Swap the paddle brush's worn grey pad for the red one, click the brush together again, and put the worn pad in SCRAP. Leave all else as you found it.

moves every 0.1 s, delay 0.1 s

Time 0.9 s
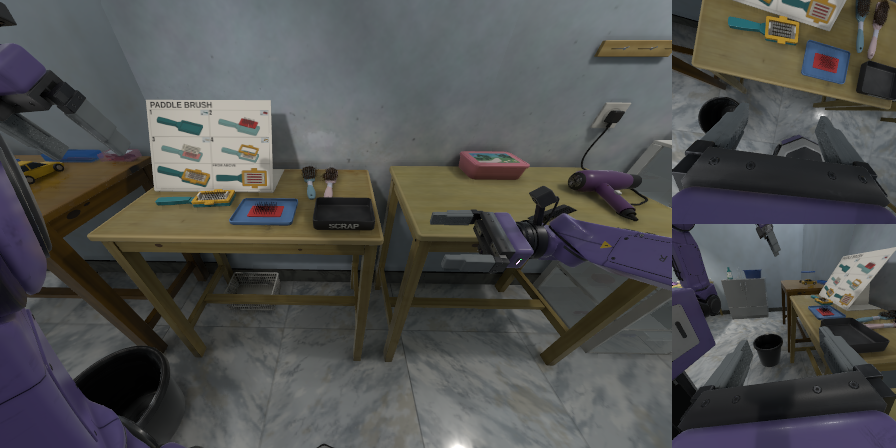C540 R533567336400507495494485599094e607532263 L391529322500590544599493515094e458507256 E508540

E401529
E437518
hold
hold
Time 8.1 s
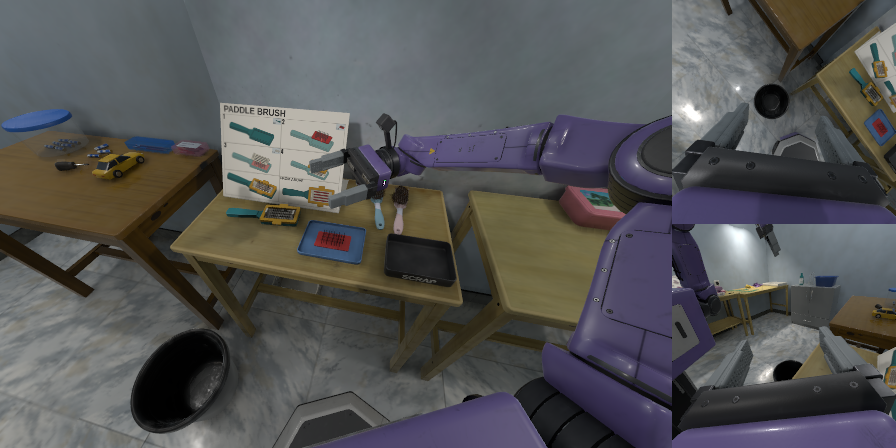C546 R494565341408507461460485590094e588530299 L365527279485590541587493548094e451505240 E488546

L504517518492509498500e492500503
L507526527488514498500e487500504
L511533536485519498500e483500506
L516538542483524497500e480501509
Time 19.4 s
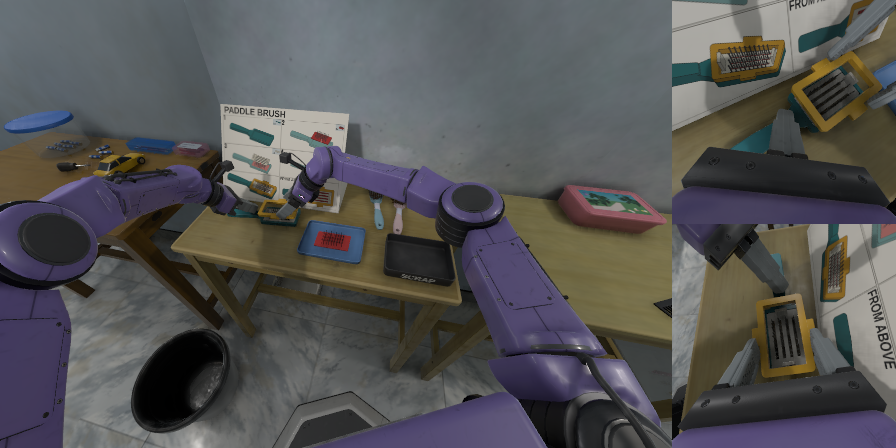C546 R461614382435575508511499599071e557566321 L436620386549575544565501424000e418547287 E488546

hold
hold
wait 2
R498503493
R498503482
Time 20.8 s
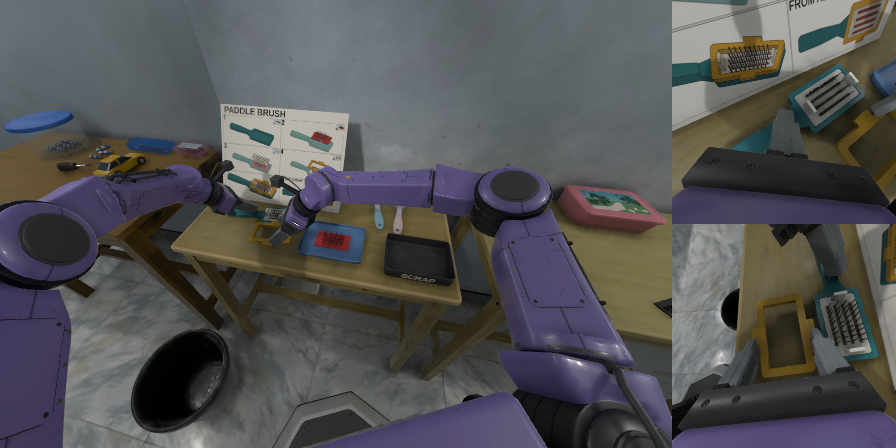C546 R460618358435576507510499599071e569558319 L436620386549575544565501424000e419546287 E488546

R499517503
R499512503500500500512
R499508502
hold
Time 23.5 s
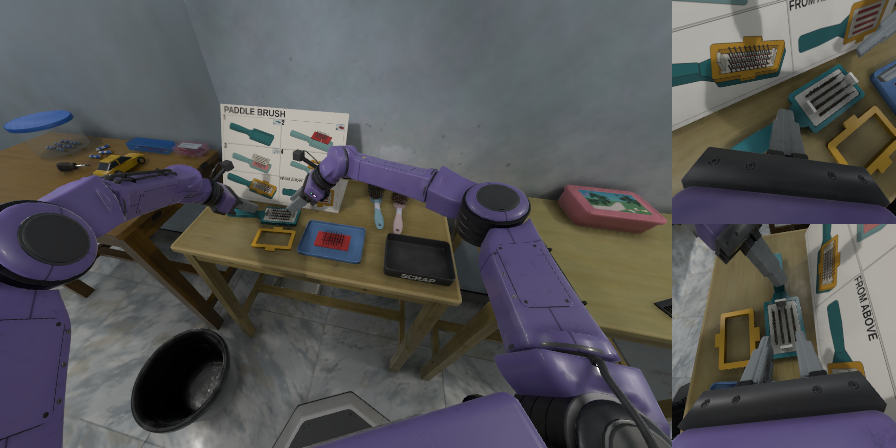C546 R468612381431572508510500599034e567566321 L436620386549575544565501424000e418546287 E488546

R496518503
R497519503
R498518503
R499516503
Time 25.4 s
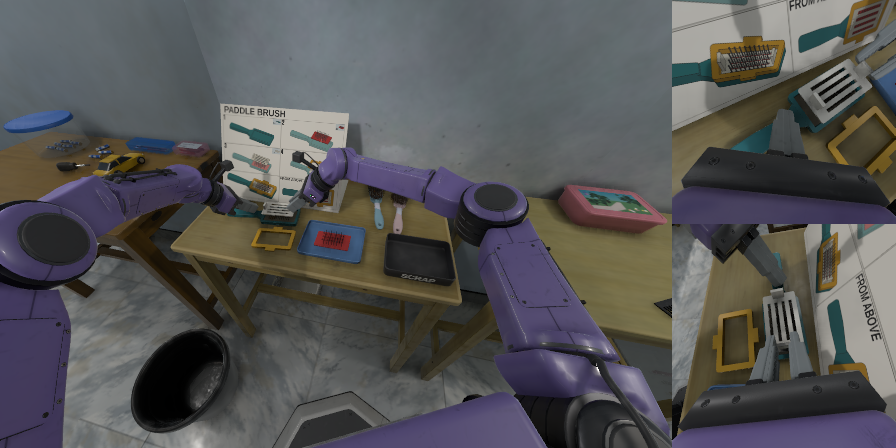C546 R467611381431572508511500599019e567564321 L436620386549575544565501424000e419546287 E488546

R497495466
R496501456
R496507453
R496510459
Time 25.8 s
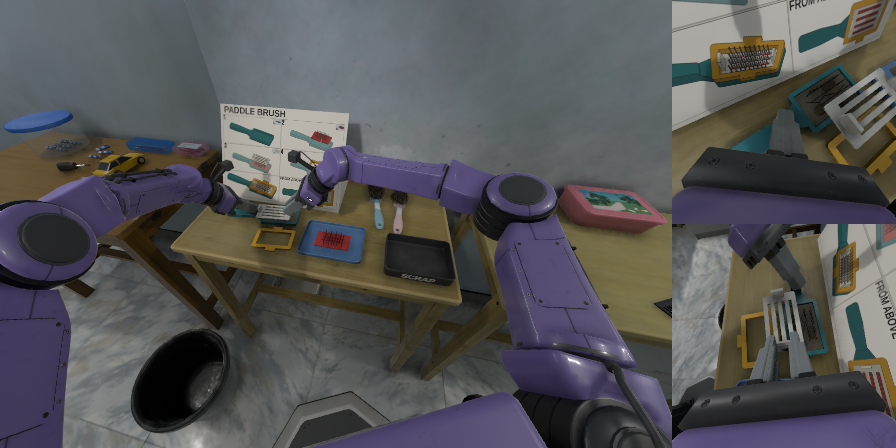C546 R466608367431571509512499599019e576558318 L436620386549575544565501424000e418546287 E488546

R498515474
R499518490
R499515500
hold
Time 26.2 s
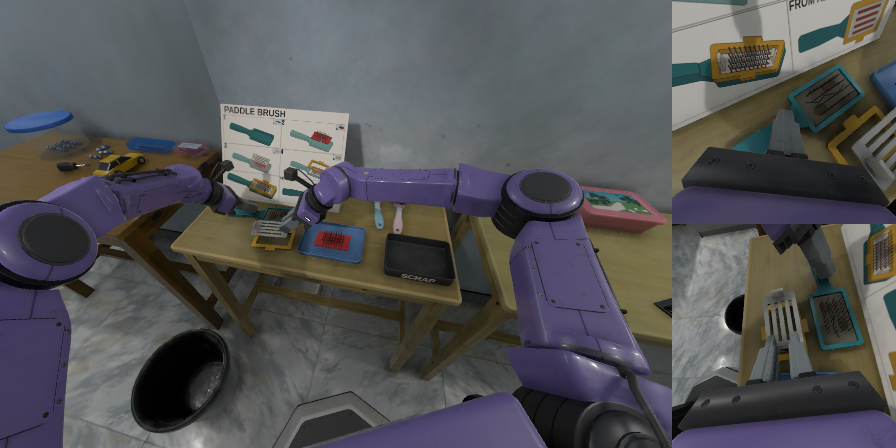C546 R466612357431572508511500599019e578558318 L436620386549575544565501424000e419546287 E488546

hold
hold
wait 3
R499508502
R499513502
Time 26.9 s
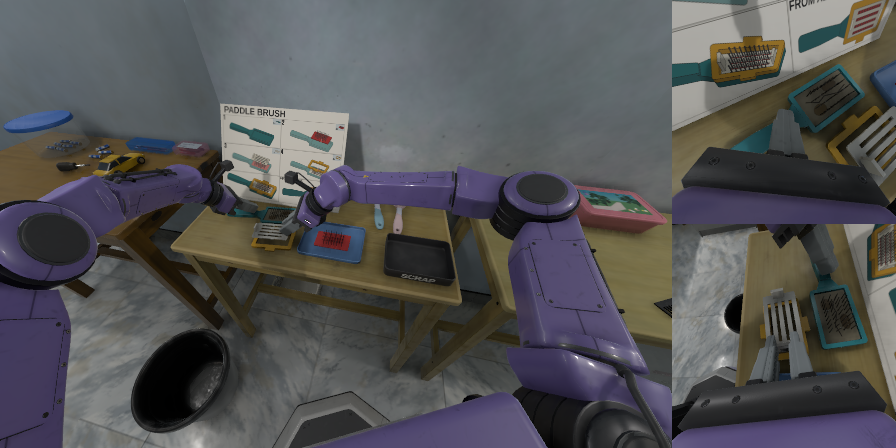C546 R466613357431572508511500599019e578559318 L436620386549575544565501424000e419546287 E488546

R499517502500499499500
R499517503
R499515503
R499512503499500500515
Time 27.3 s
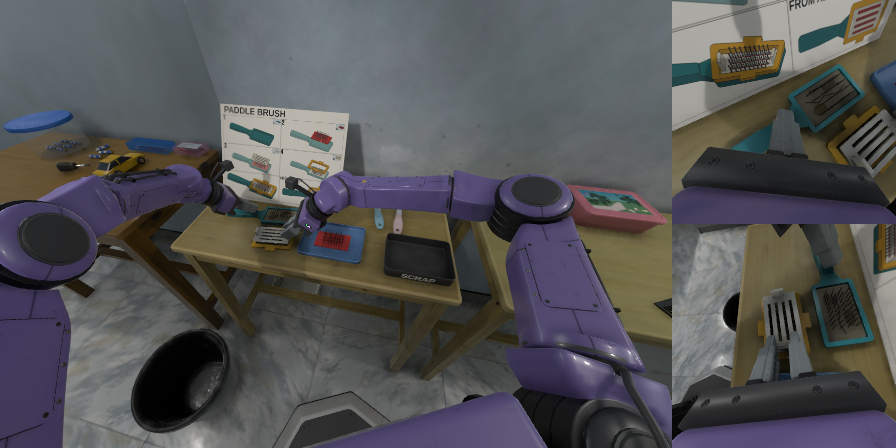C546 R466618357431572508510499599019e577560318 L436620386549575544565501424000e418546287 E488546

Re498498500
hold
hold
hold
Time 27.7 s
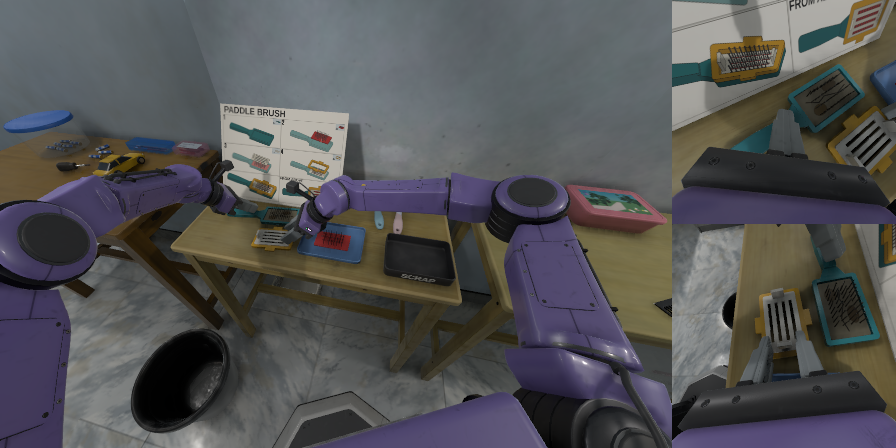C546 R466620357431572507510500599034e577560318 L436620386549575544565501424000e418546287 E488546

hold
R499498503
R499492503
R498485503
R498481504500500499504
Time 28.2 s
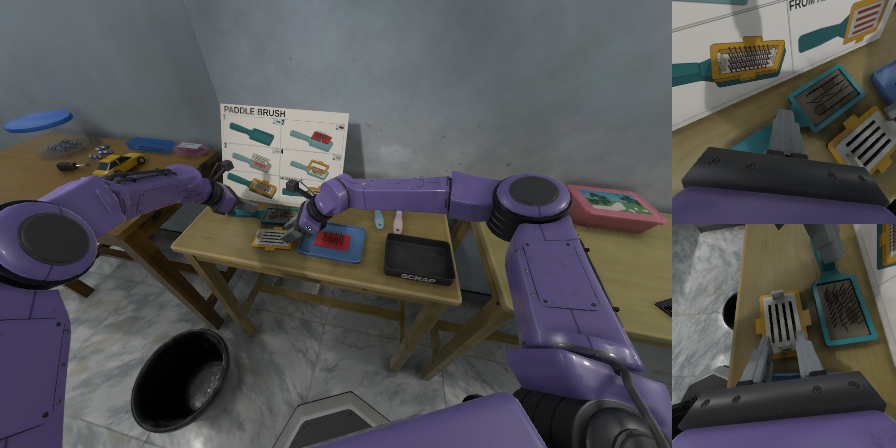C546 R466618357431572508510500599034e577559318 L436620386549575544565501424000e418546287 E488546

R496484512
R494489522499500499507
R491496536499501498500
R488499545499501497505
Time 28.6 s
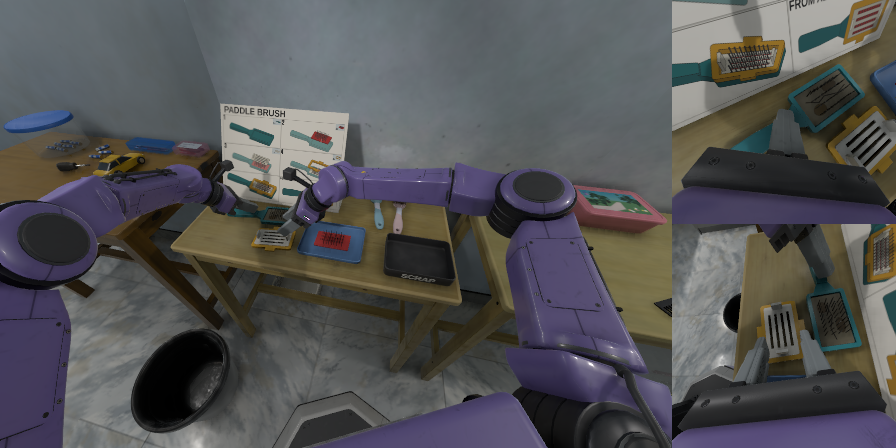C546 R465612360432573508510499599045e575558318 L436620386549575544565501424000e419546287 E488546

R488502547
R488503544499500498500
R491504536500501498500
R493503526
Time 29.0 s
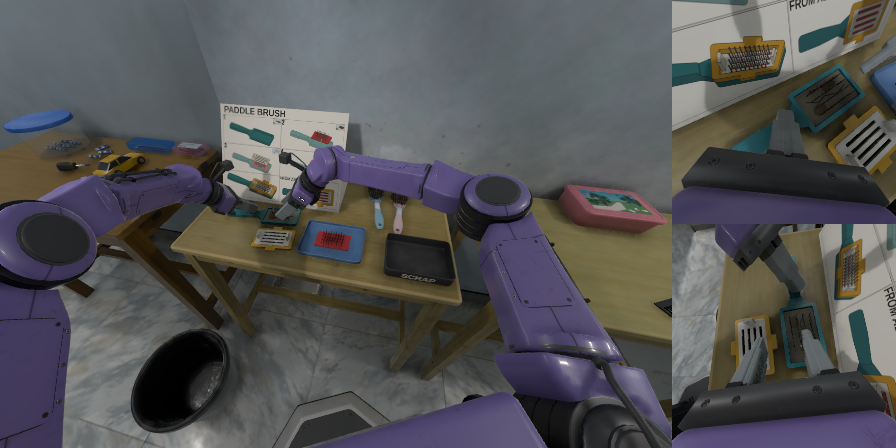C546 R461611377434575507511501599050e559563321 L436620386549575544565501424000e418546287 E488546

R496503515500501499500
R498503508500500500503
hold
R499503503500500500500
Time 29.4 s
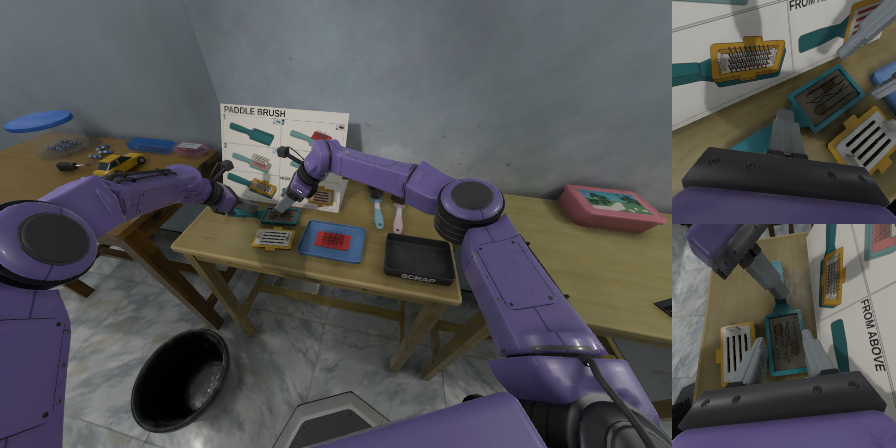C546 R460611382435575507511500599053e556564321 L436620386549575544565501424000e419546287 E488546

hold
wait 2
R497509503
R496515503
R496521503
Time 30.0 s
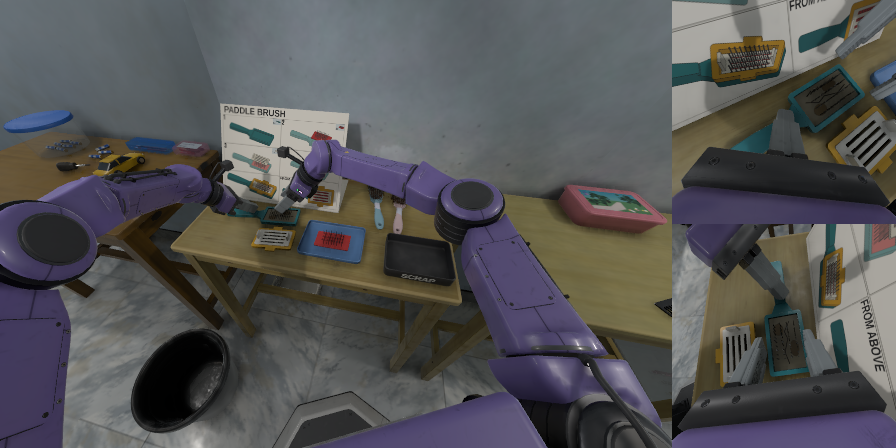C546 R460612382435575508511500599053e556564321 L436620386549575544565501424000e418546287 E488546

R497522503
R498521503
R498517503
R499512502
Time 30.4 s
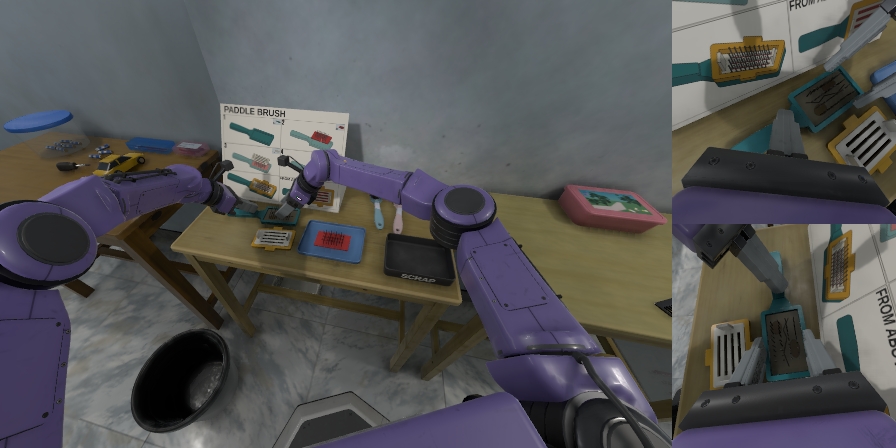C546 R459618382435575508511500599053e555568321 L436620386549575544565501424000e419546287 E488546

hold
hold
R499503503500500500460
R499503503499500500460
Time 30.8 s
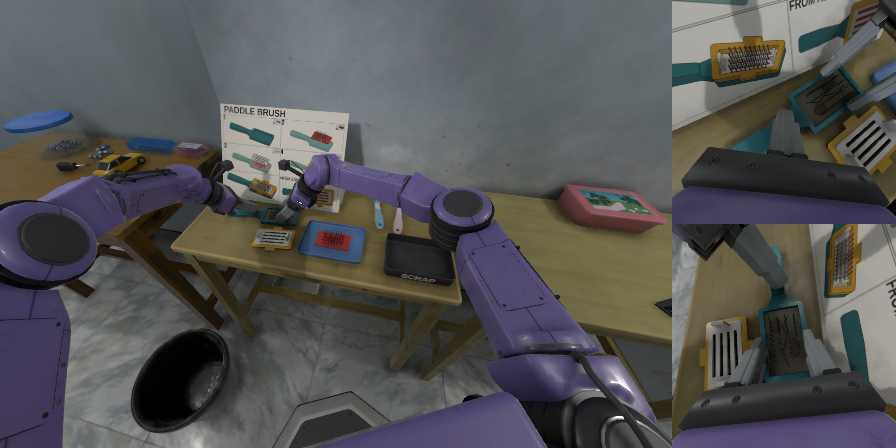C546 R459620382435575508511500599053e555569321 L436620386549575544565501424000e419546287 E488546

R499503503499500500460
R499503503499500499490
R499503503500500499490
R499503503500500500490
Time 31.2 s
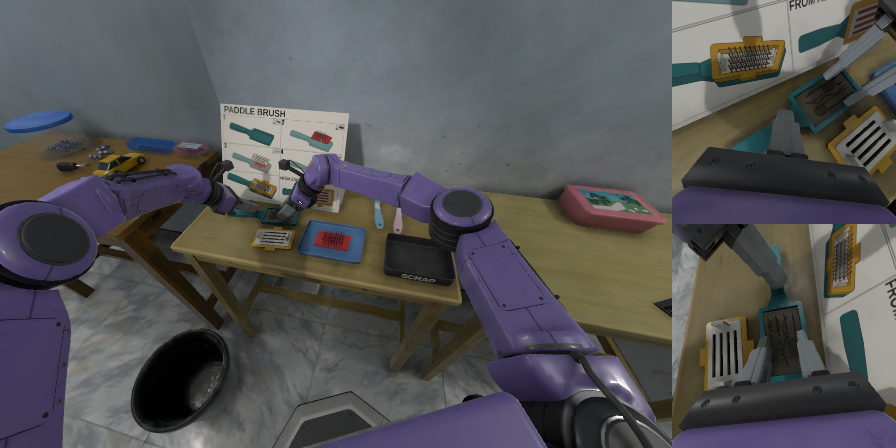C546 R459620382435575507511500599037e555569321 L436620386549575544565501424000e419546287 E488546

hold
hold
hold
hold
R498498502
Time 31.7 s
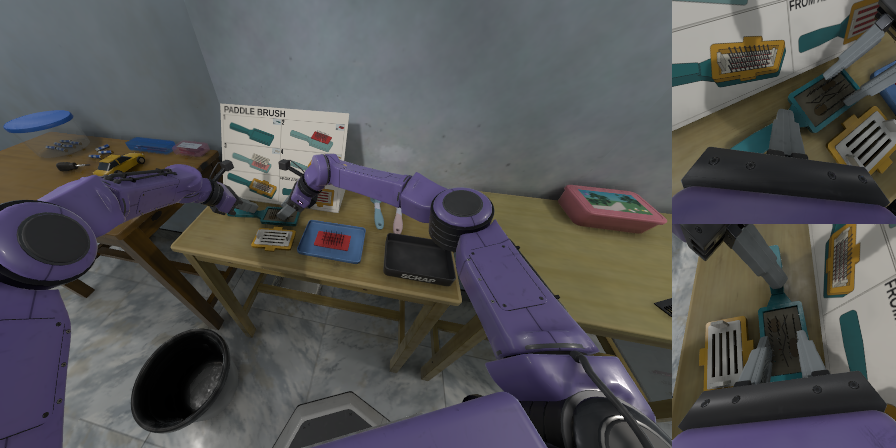C546 R459620382434575508511500599037e555569321 L436620386549575544565501424000e419546287 E488546

R498492502
R499486503
R499482503
R503478501
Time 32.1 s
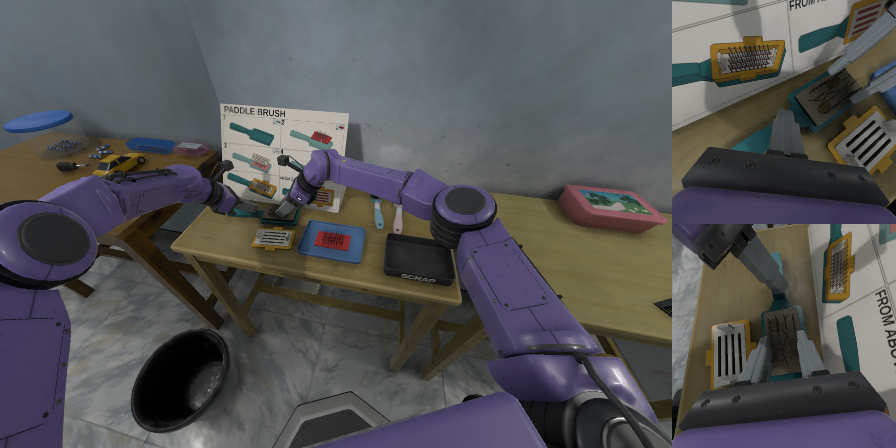C546 R459616382434575508511500599037e555567321 L436620386549575544565501424000e419546287 E488546

R509476498499501499500
R524483492
R538492486499502500500e549482495
R549500481499502500500
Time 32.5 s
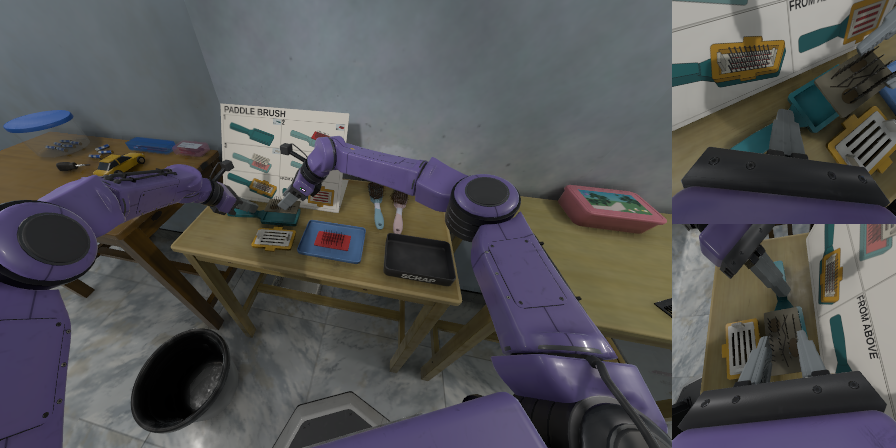C546 R467608379435575509513499599037e566560320 L437620386549575544565501424000e419546287 E488546

R554502478499503500500
R556504477
R557504477499502499500
R557504477498503499500
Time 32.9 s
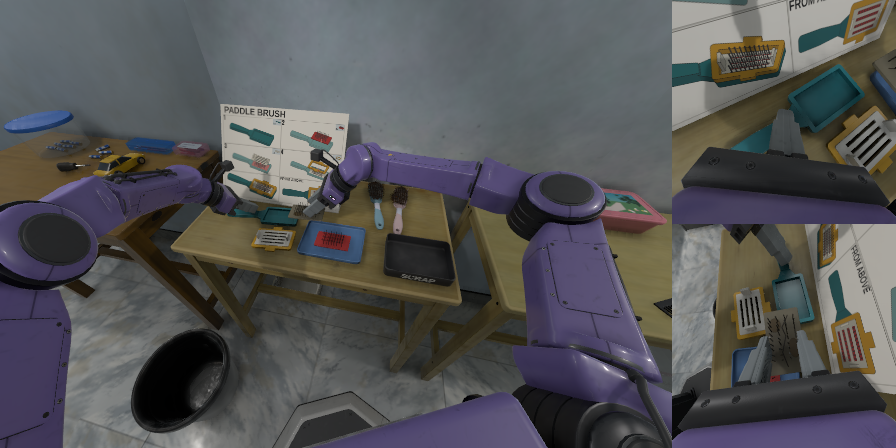C546 R485608371435575512516499599037e584557316 L436620386549575544565501424000e418547287 E488546

R557503477
R556503476499503500500
R556503477499502500500
R556503477499503499500
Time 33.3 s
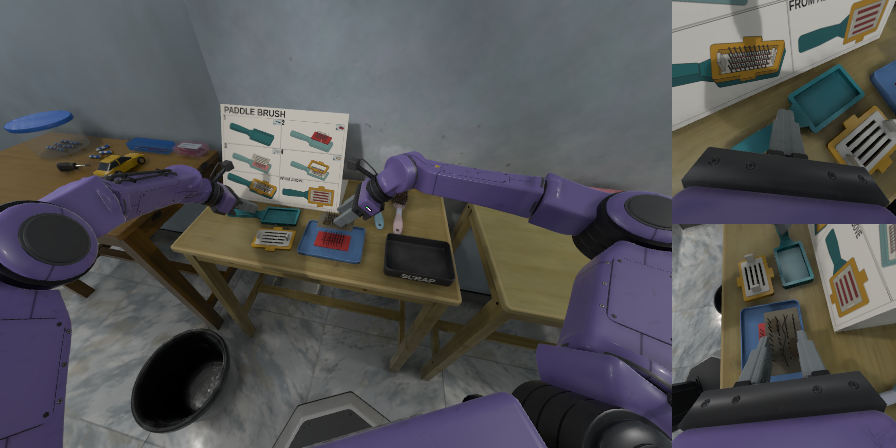C546 R506608361435575514521499598037e605558304 L436620386549575544565501424000e418547287 E488546

R557504477
R557503477499503499500
R557503477
R556503477499503500500
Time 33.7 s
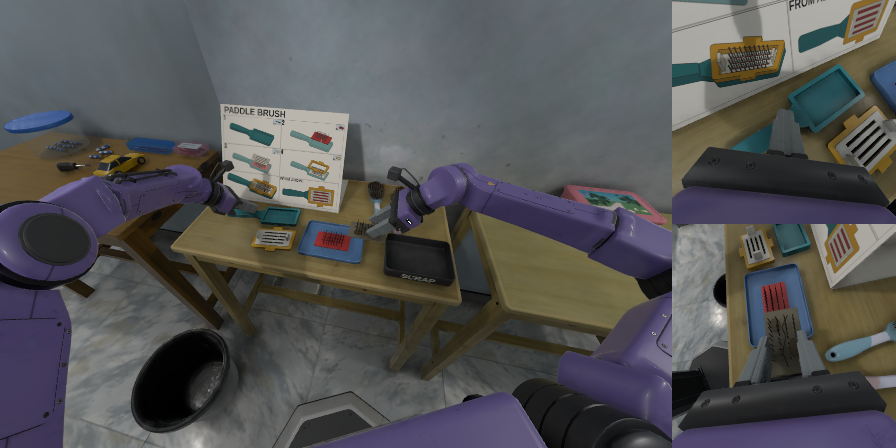C546 R528608352436575517524499597037e621564287 L436620386549575544565501424000e418547287 E488546

R556503477
R554503479498502499500
R550503481498502499500
R539503485498502499500
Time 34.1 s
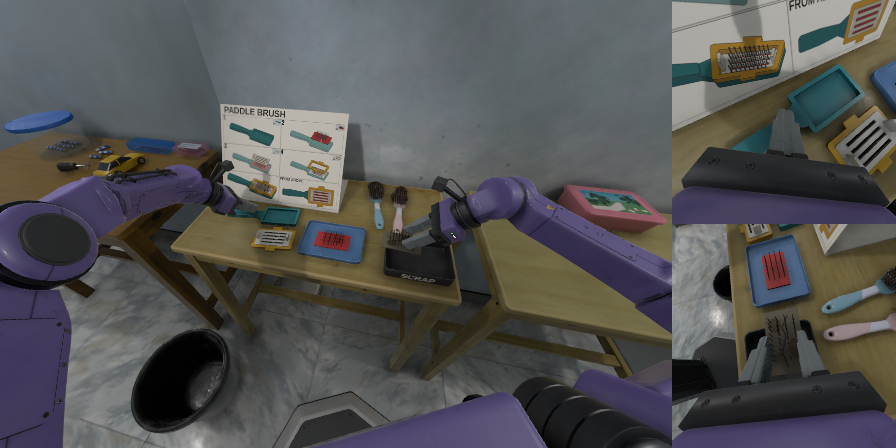C546 R551608341436575519528499596037e632580263 L436620386549575544565501424000e418547287 E488546

R527503490
R514502496
hold
hold
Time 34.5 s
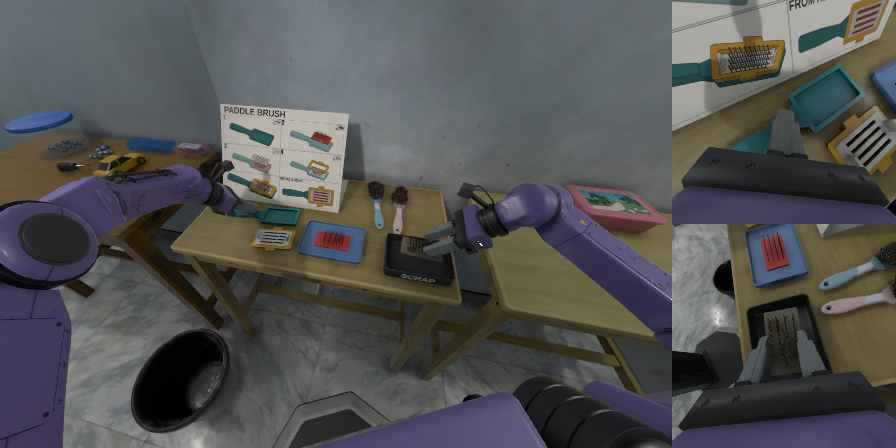C546 R558608338437575519529500596037e632584257 L436620386549575544565501424000e418547287 E488546

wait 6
R498501503
hold
hold
R499501503
hold
hold
R498510502500501500500
R498520502
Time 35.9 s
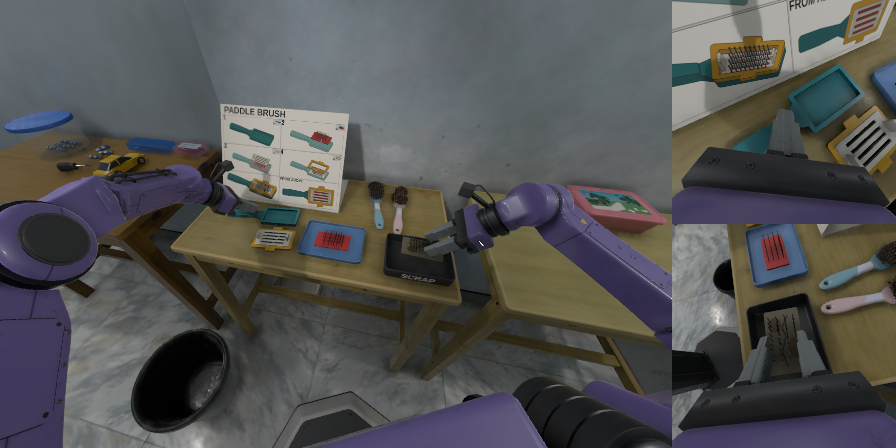C546 R558608338437575519529500596037e632584257 L436620386549575544565501424000e418546287 E488546

R498528502
R498531502500501500500
R498526502
R498518502500501499515
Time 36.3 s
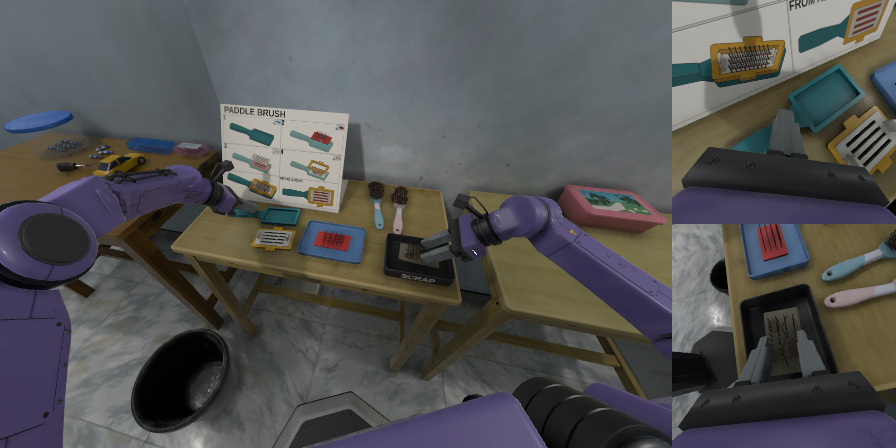C546 R558616338437575520530500596037e632586255 L436620386549575544565501424000e418546287 E488546

R499510503
hold
hold
hold
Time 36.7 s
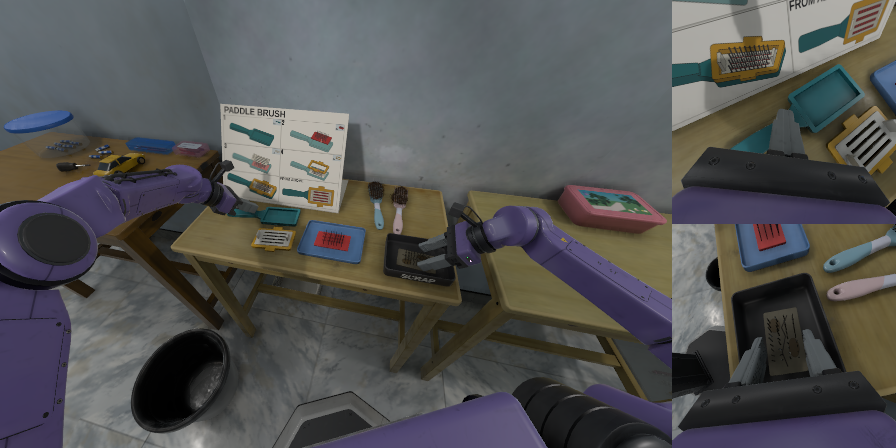C546 R558621338438575521530499595052e632586254 L436620386549575544565501424000e418546287 E488546

hold
R499496502
R499490502
R498483503
R497480504
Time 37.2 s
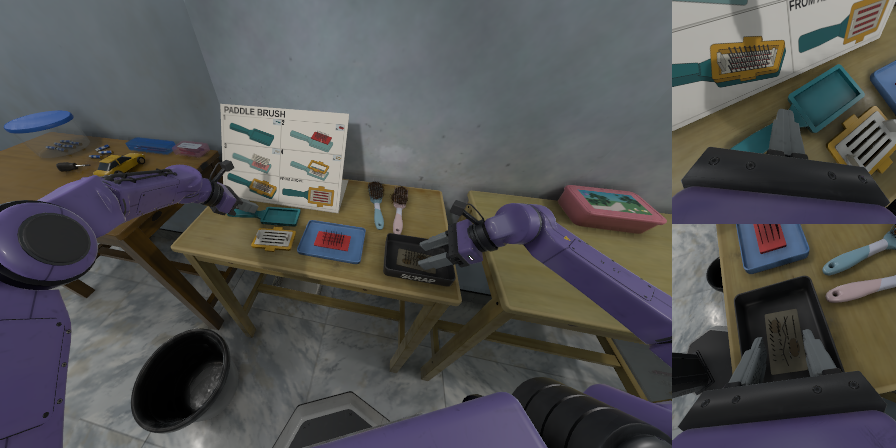C546 R558618338438575521531499595052e632586254 L436620386549575544565501424000e418546287 E488546

R490481505499499500500
R481484508
R467491513499498499500
R455498517499498498500
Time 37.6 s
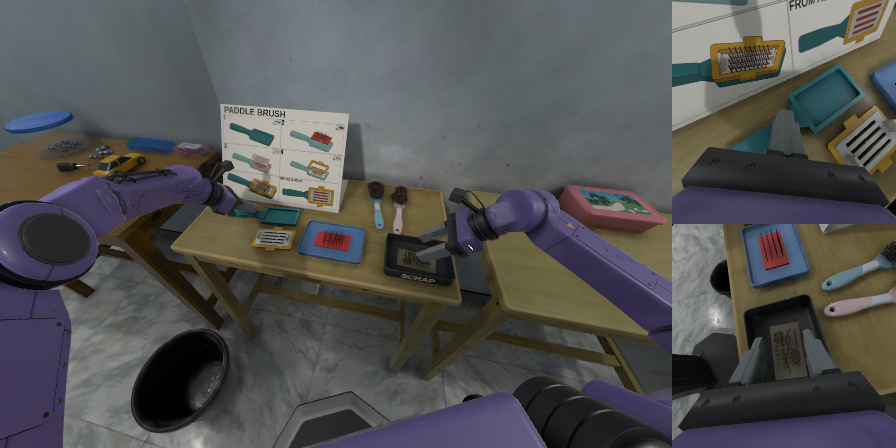C546 R554611339437575520530499595052e632584258 L436620386549575544565501424000e418547287 E488546

R448502519499497498500
R445503520
R445503520499498499500
R444503520500498499500
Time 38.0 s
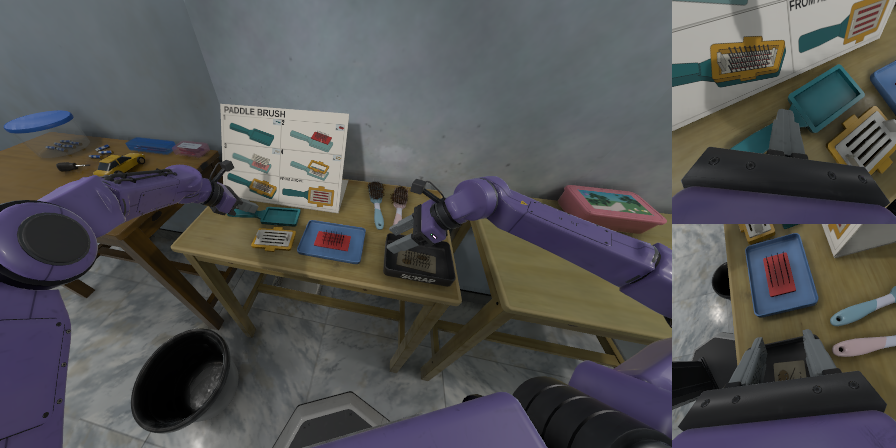C546 R535611345439577517526500596052e629572274 L436620386549575544565501424000e418546287 E488546

R444503520500497498500
R444503519e463476545
R447503519500498499500e462483541
R452503517500498499500
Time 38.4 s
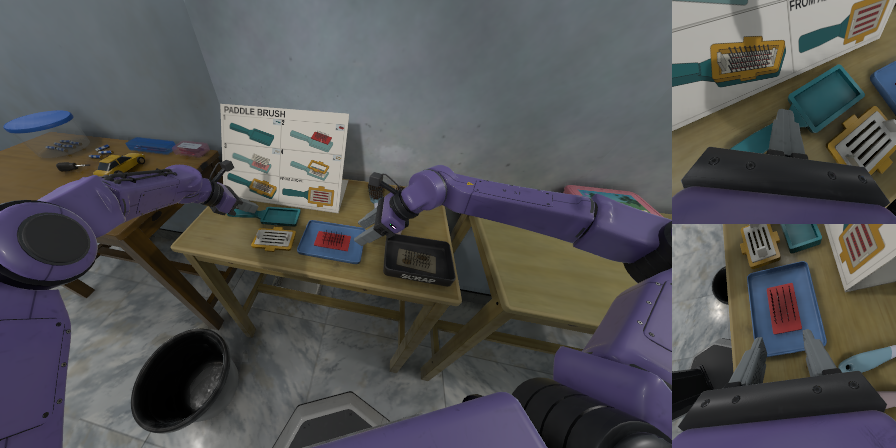C546 R515611351440579514523500597052e617559293 L436620386549575544565501424000e419546287 E488546

R463503515500498499500
R474503511
R486502508
hold
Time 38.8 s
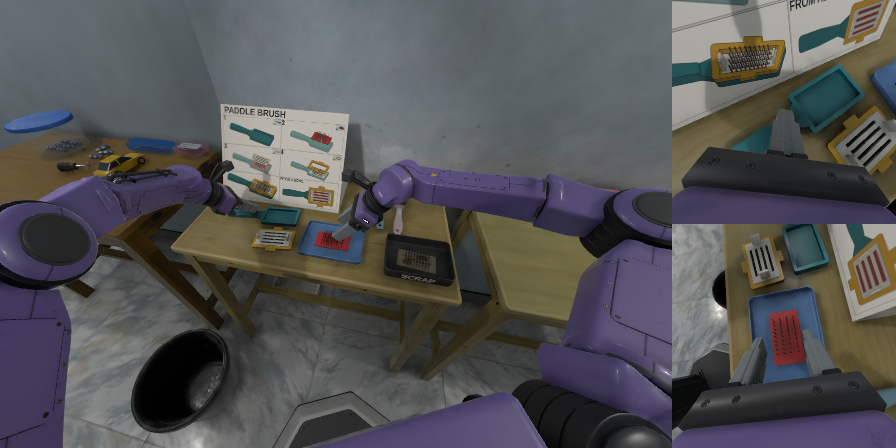C546 R503612355441580513521500598052e605556303 L436621386549575544565501424000e419546287 E488546

R498502503
hold
hold
hold
hold
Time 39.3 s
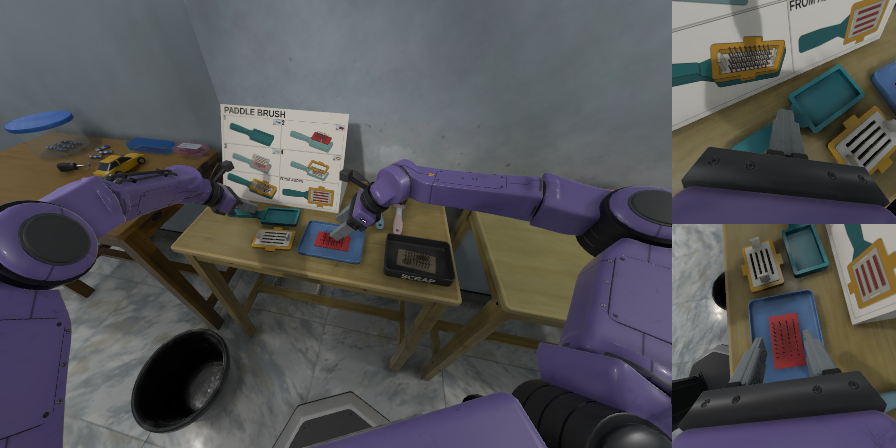C546 R502612355441579513521499598052e604556304 L436621386549575544565501424000e418547287 E488546

hold
hold
R499503503
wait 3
R497509504499500500500
R496515504
R496521503
R496521503
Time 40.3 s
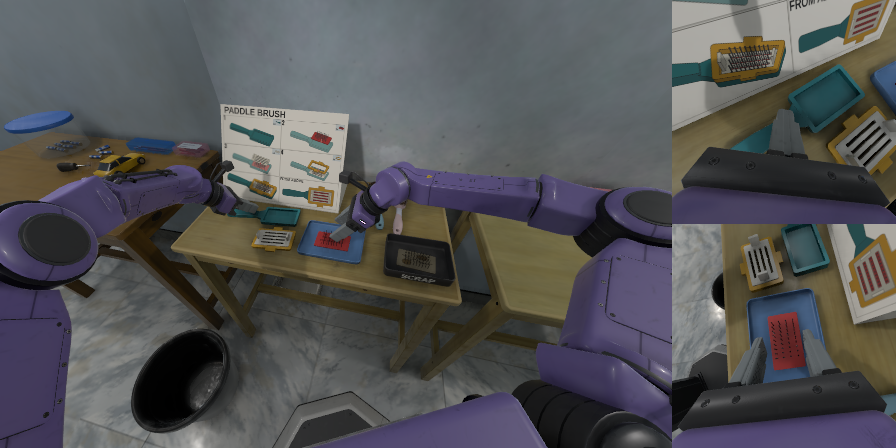C546 R502614356441579513521500598052e604556305 L436621386549575544565501424000e418547287 E488546

R497520502
R498517503
hold
hold
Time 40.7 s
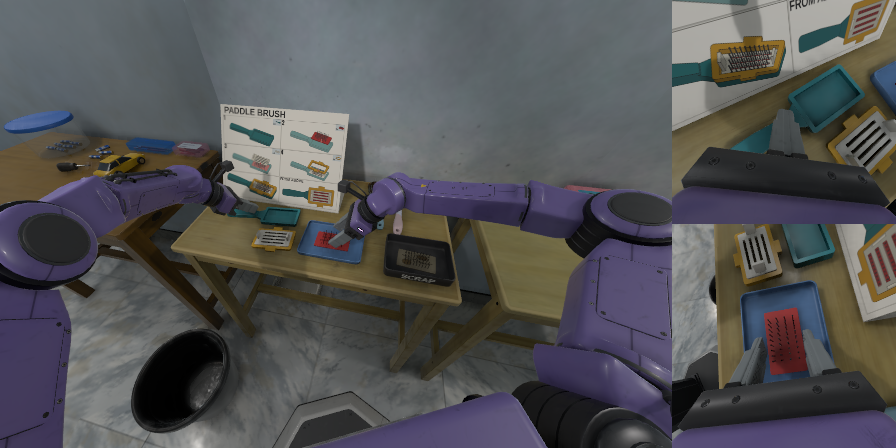C546 R501620356441579513521500598052e603558306 L436621386549575544565501424000e418547287 E488546

R499503503
R499503502499501500460
R499503502499501500460
R499502502500500500460
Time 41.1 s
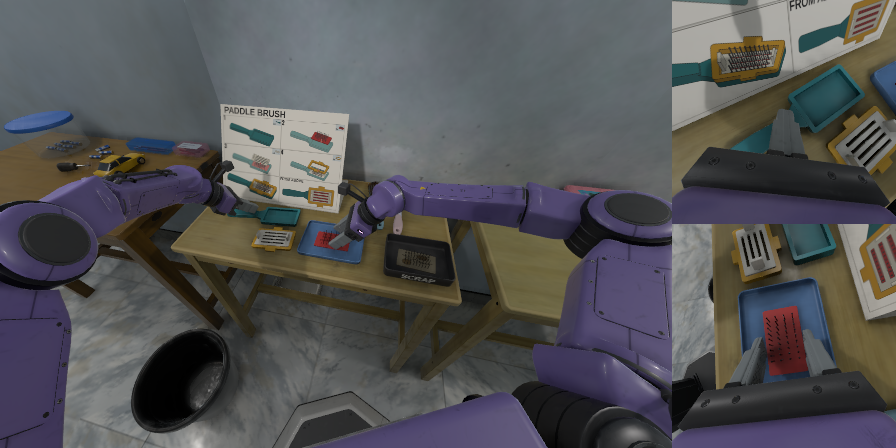C546 R501621356440579513522500598038e603559306 L436621386549575544565501424000e418547287 E488546

R499502503500500499490
R499502503500500499490
R498502503499500500490
hold
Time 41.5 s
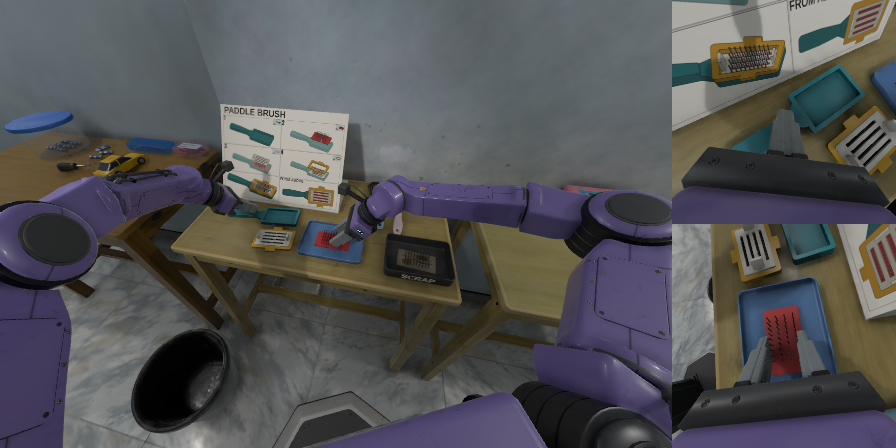C546 R501621356441579514522500598037e603559306 L436621386549575544565501424000e418547287 E488546

hold
hold
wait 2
R499499503
R499495503
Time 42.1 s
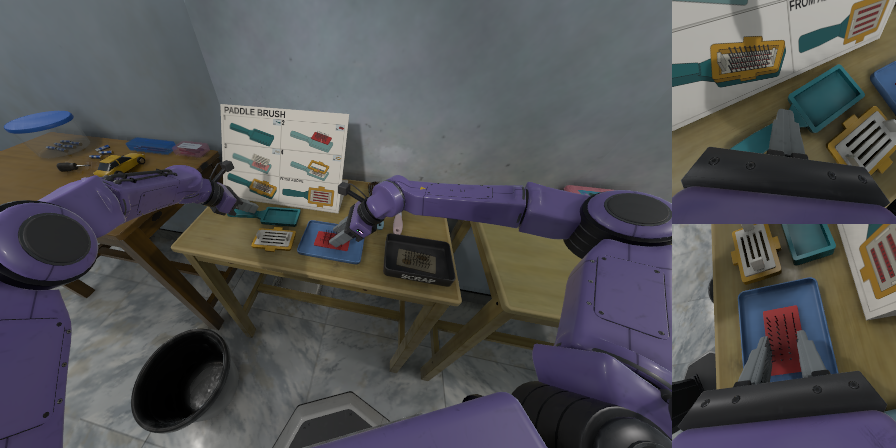C546 R501621356440579513522500598037e603559306 L436621386549575544565501424000e418547287 E488546

R499489503
R498485503
R496480504
R492477506
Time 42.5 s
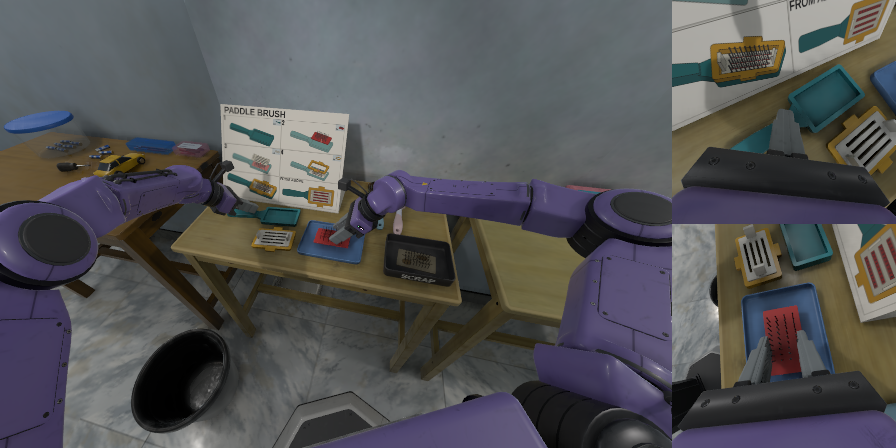C546 R501617356440579513522500598037e603558306 L436621386549575544565501424000e418547287 E488546

R481482514501499500500
R469491522502498500500
R457498528503497501500
R451502532504497501500
